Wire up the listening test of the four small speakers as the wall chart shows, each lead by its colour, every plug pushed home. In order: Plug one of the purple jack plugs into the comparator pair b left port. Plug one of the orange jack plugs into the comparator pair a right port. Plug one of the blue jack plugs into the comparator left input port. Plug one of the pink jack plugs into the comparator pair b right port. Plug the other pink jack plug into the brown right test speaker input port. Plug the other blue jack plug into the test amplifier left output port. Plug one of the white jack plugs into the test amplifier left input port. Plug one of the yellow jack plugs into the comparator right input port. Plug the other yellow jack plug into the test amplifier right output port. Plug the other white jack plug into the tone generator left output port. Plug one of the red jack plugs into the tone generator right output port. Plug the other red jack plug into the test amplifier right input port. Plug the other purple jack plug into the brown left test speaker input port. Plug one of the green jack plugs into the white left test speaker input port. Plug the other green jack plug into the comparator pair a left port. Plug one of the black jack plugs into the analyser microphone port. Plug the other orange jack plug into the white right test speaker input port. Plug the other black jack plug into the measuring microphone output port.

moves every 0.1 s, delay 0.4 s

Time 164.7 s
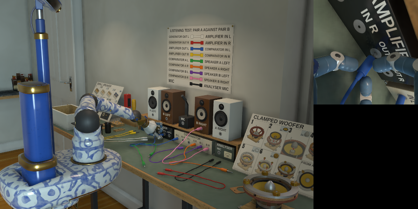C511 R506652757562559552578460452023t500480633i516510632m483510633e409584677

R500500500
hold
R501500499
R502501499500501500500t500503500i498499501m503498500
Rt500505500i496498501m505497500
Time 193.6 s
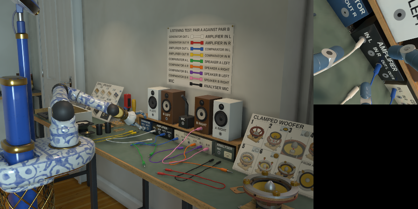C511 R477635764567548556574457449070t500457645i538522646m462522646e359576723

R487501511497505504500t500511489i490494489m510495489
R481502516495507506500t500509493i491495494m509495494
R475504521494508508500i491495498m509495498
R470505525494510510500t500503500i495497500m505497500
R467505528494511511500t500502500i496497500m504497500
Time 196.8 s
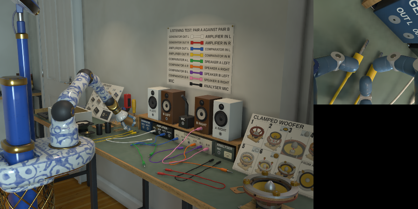C511 R457651793557580517564470429023t500481632i517510632m483510632e397555720

R500505501
R500508501
R501509500
R500507500501498500500
R500505500501496500500
R500502500500492500500
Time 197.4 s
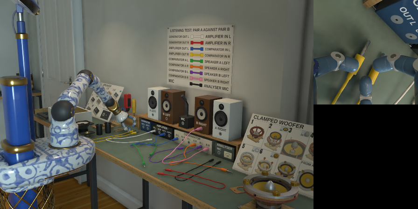C511 R457653794557580517564470429023t500481632i517510632m483510632e398556720

R500501500500487500500
R500500500500485500500
R500500500500485500500
R499501500500486500500
R499501501500489500500
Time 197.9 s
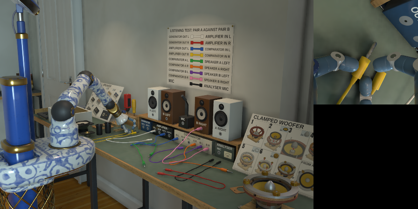C511 R457656794556580522568470433023t500481632i517510632m483510632e398556720

R500501500500494500500
R501502499500497500500
R500501500
hold
hold
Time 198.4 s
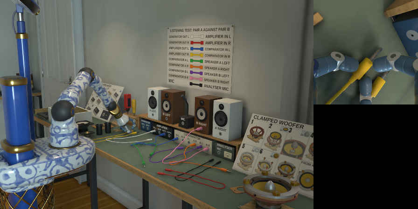C511 R457657795549580535583469453023t500481632i517510632m483510632e400552718

hold
hold
R501501500
R501502500
hold
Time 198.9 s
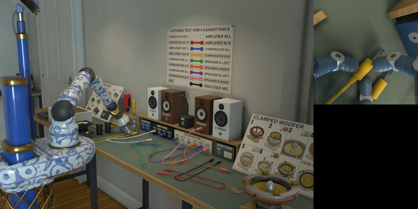C511 R457657795548580536584469455023t500481632i517510632m483510632e400552718

hold
hold
R500501500500500501500t500503500i498499500m502499500
Rt500505500i496498500m504498500
hold
Rt500504500i496498500m504497500
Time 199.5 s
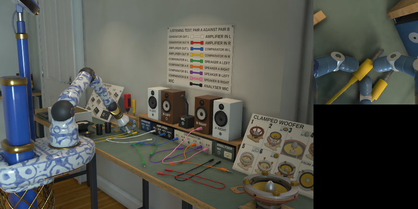C511 R457658795548580537584470455023t500481632i517510632m483510632e400552718

R500500500t500499500i496498500m499500500
Ri496498500
Rt500501499i498499499m502498498
Rt500504498i496498497m506496497
hold
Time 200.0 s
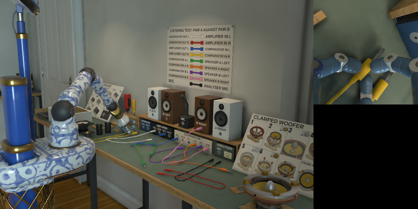C511 R457658795547580536584470455015t500485633i513508632m487509633e401552718

hold
Ri499499500m503497498
Rt500502499i500500501
Rt500503498
Rm504496497
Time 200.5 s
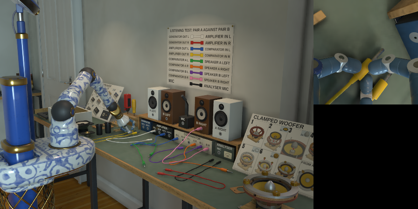C511 R457658795548580537584470455012t500485632i511506631m487509633e401552718

hold
hold
hold
Rt500504498m504495497
hold
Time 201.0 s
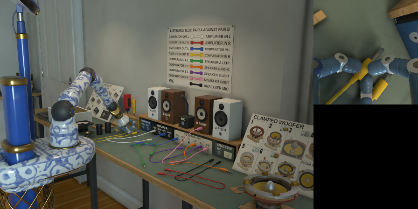C511 R457658795548580537584470455012t500485632i510506630m487509633e401552718

Rt500505496i499499500m506494495
Rt500506496i498498500e504500499
Rm507493494e512499497
R500501500e518499495
Ri498499500e520499494
R500499500e516499495
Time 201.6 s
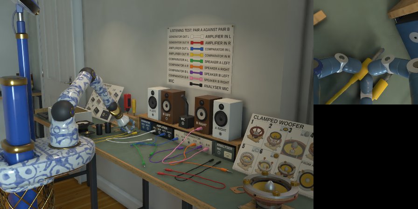C511 R457658795548580537584470455012t500485633i510506631m487509633e401552718

R500497500500500500500m506493494e509498496
R500492500t500505496i500500501m505493495e502495497
R499486499501500499500t500504497m504494496e497490496
R497479497502500498500e491484494
R496473495503499496500
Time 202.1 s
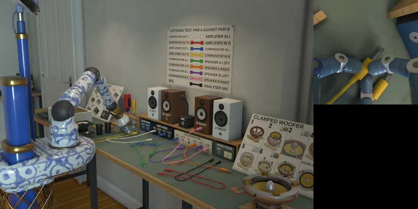C511 R457658795548580536584470455012t500485633i510506631m487509633e408551715

R495465494504499494500
R493459492504499493500
R491455490505498492500t500505496m505493495
R490452488507498491500
R490451487507498491500t500506496i499499500m506492494
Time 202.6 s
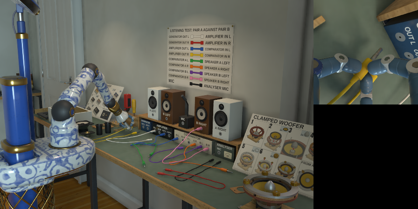C511 R456649794550577539583469455012t500485632i510506631m487508632e405544713

R489451487507498491500
R489452486507498492500
R487452486507497492500
R487452485506497492500
R486452484506497493500
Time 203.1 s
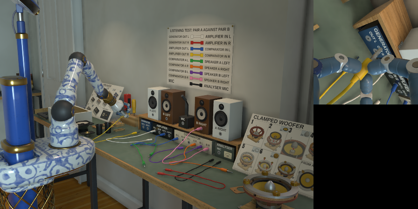C511 R451623788559564550580462454012t500485632i510506631m487508633e391528702

R486453484507497494500
R486453484506496493500
R486453484506496493500
R486452484506496494500
R486452484506497494500
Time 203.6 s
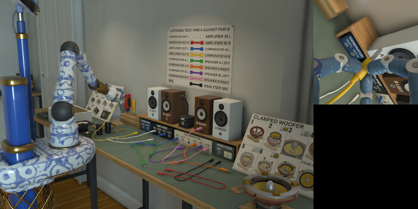C511 R444596781563548561577457453012t500485632i510506631m487508633e386514683

R486453483507497493500
R486453484507496493500
R487452485506496494500
R488451486505496495500
R488451487505496496500i500500501m505493494
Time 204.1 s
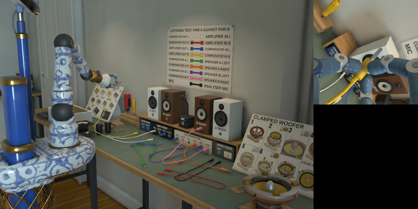C511 R436570772563533570576454454012t500485632i510506631m487508633e386505660

R489451487504496497500t500505496i501501500m504494495
R489450488503496497500e506503469
R490449489502496498500e507504473
R491449490502496499500m505494496
R491448491502495499500
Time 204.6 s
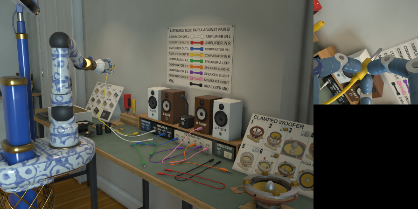C511 R429543764560518578574451454012t500485632i510506631m487508633e387504638

R491448491502495499500
R492449490501496499500
R492449490501496499500
R492449490502495499500
R492449490502495499500
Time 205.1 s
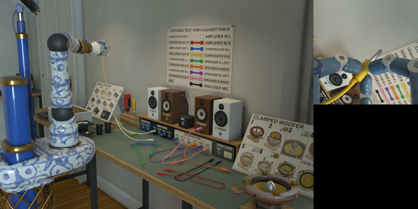C511 R423515758554513583576451458013t500485632i511507631m487508632e390506624

R492449490501496499500
R491448491501496498500t500506496i499498500m506494495
R492451491502496499500i498498500m507493494
R493456492502496499500
R494463493502497499500i497498499
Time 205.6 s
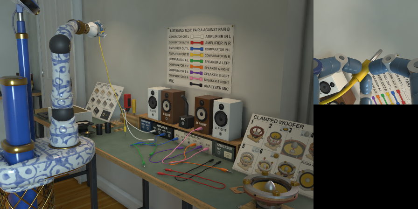C511 R418488752547511588579451464013t500485632i511507631m487508632e394507620

R495469494501497499500
R496477496501498499500
R498484497
R499491499501499500500
hold
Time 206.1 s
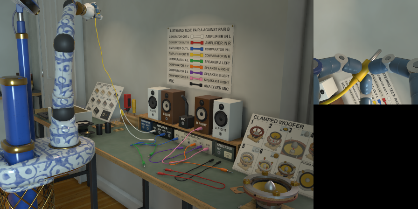C511 R414463747541508591581450469013t500485632i511506632m487508632e396506625

hold
hold
hold
hold
Ri499499500
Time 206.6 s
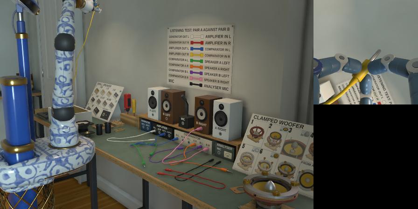C511 R412455746538507592581450470012t500485632i510506631m487508632e396505628

hold
hold
hold
hold
hold
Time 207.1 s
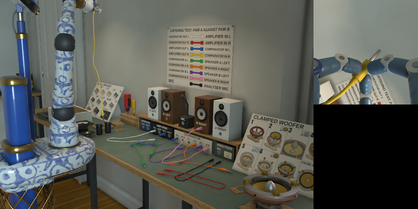C511 R412455746538507592581450470012t500485632i510505631m487508632e396505628

hold
hold
hold
hold
hold
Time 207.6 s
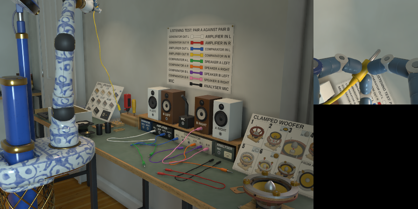C511 R412455746538507592581450470012t500485632i510505631m487508632e396505628

hold
hold
Ri499500500m508493493
hold
hold
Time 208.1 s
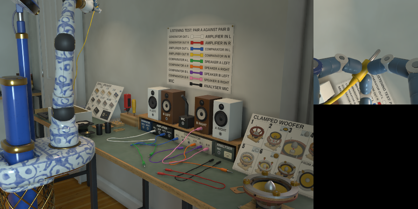C511 R412455746538507592581450470012t500485632i510505631m487508632e396505628

hold
hold
hold
hold
hold
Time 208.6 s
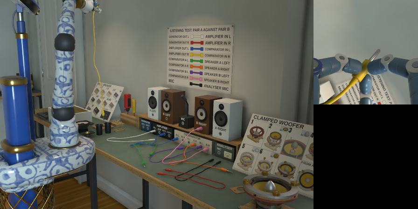C511 R412455746538507592581450470011t500485631i510505631m487508632e396505628

hold
hold
hold
hold
hold
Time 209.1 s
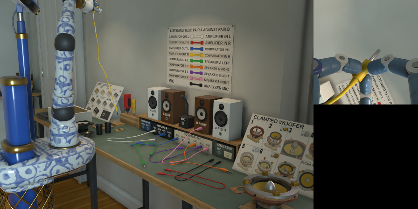C511 R412455746538507592581450470012t500485631i510506631m487508632e396505628

hold
hold
hold
hold
hold
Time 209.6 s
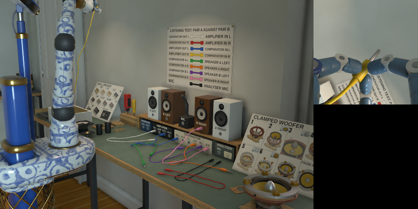C511 R412455746538507592581450470012t500485632i510506631m487508632e396505628

hold
hold
hold
hold
hold
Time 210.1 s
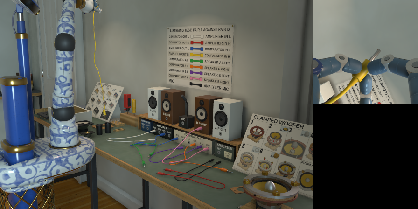C511 R412455746538507592581450470012t500485632i510506631m487508632e396505628

hold
hold
hold
hold
hold
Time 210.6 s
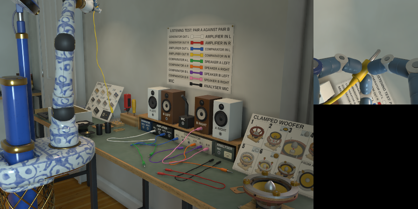C511 R412455746538507592581450470012t500485632i510506631m487508632e396505628

hold
hold
hold
hold
hold
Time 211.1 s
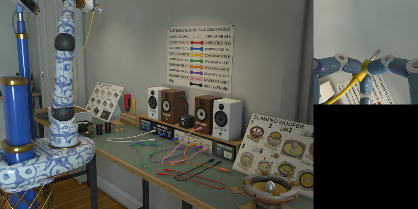C511 R412455746538507592581450470012t500485632i510506631m487508632e396505628

hold
hold
hold
hold
hold
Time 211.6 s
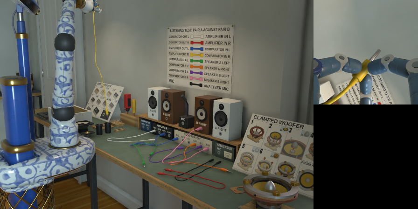C511 R412455746538507592581450470012t500485632i510506631m487508632e396505628

hold
hold
hold
hold
hold
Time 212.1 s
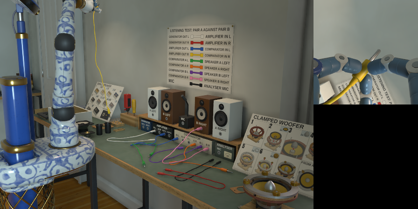C511 R412455746538507592581450470012t500485632i510506631m487508632e396505628

hold
hold
hold
hold
hold
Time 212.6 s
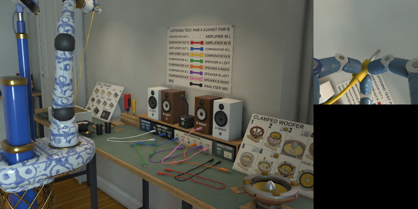C511 R412455746538507592581450470012t500485632i510506631m487508632e396505628

hold
hold
hold
hold
hold
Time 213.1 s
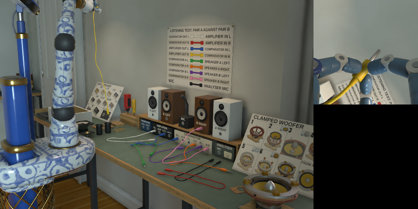C511 R412455746538507592581450470012t500485632i510506631m487508632e396505628

hold
hold
hold
hold
hold
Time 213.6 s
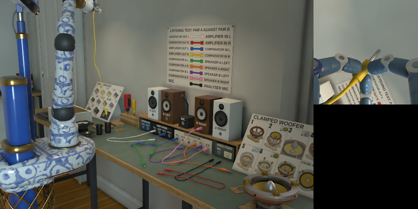C511 R412455746538507592581450470012t500485632i510506631m487508632e396505628

hold
hold
hold
hold
hold
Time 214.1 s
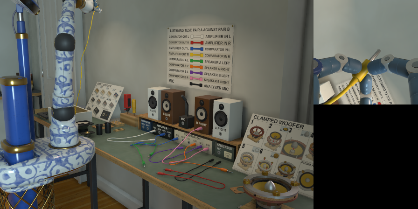C511 R412455746538507592581450470012t500485632i510506631m487508632e396505628

hold
hold
hold
hold
hold
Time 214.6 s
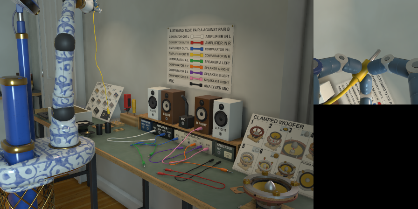C511 R412455746538507592581450470012t500485632i510506631m487508632e396505628

hold
hold
hold
hold
hold
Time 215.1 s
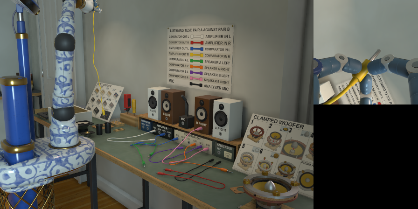C511 R412455746538507592581450470012t500485632i510506631m487508632e396505628

hold
hold
hold
hold
hold
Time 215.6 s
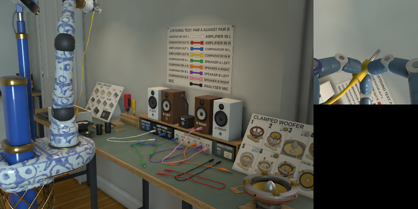C511 R412455746538507592581450470012t500485632i510506631m487508632e396505628

R503500498
R505500496
R507500494
R509500493500501500500
R511501493t500505496i500501500m507494494
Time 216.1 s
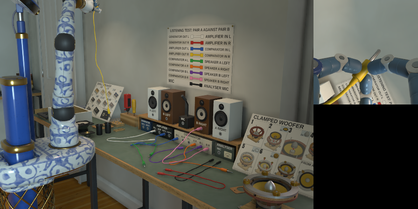C511 R412455746538507592581450470012t500485632i510506631m487508632e396505628

R511502492500502500500t500504497m506495495
R511503492500504500500
R511504492499505500500
R511504492499505500500
R511505491500506500500
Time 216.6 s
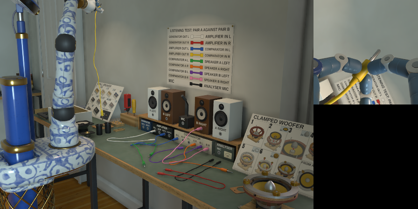C511 R417455743539507592581450469012t500485632i510506631m487508632e398506625

R511507491500508500500
R511508492500509500500
R512510492500510500500e497501495
R513510491500511500500
R513511490500512500500
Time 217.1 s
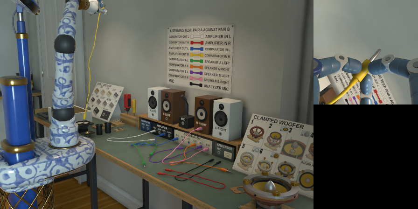C511 R423458738547507588578450463012t500485632i511506631m487508632e398507622

R512512491500513500500
R511513492500515500500t500505497i500499500m506494495
R509514494499515500500i499499500m507494494
R507514496500515501500t500506497i498498500m508493494
R505514497500516501500
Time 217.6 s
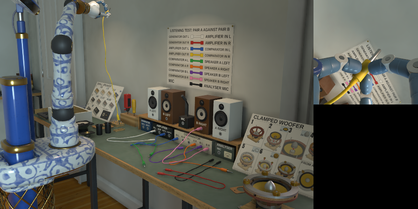C511 R430463733563506578569450448012t500485632i511506631m487508632e395507619

R503514498500515500500t500506496
R503513499500514500500i498499499
R503511499499513500500t500505496i499500499m506494494
R503511499499511500500t500506496m507493494
R502510499500510500500t500505497m506494495
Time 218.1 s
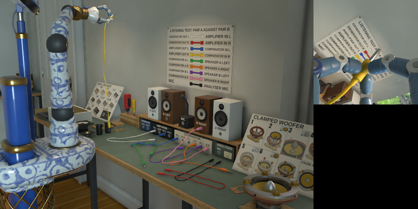C511 R435471729582507557553450431012t500485632i511506632m487508632e389506622

R503508499500509500500t500504497i500500501m505495495
R502507500500508500500
R502506499500507500500
R501505499500506500500t500505497
R501504500500505500500
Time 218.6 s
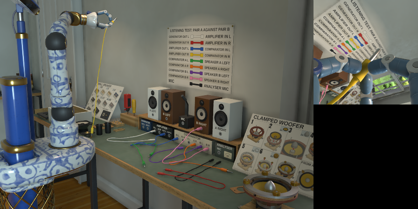C511 R437477728592507538536450421012t500485632i511506632m487508632e386505629

R501503500500504500500
R501502500
R501502500500501500500
R501503499
R500505500
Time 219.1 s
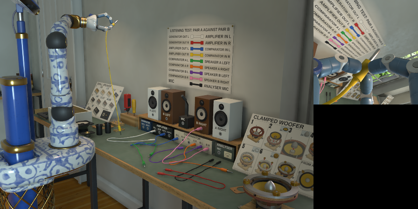C511 R438480727596506526526450417012t500485632i511506632m487508632e385504634

R500506500
R500506500
R500506500500500501500
R500506500
R500506500
